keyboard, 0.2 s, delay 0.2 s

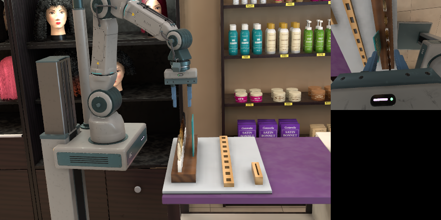R 41 399 1488, 1 100 -1, -100 1 9, 40. Base. Camera 632, -1 27 96, 100 5 0

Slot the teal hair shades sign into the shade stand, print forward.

> a8 s1
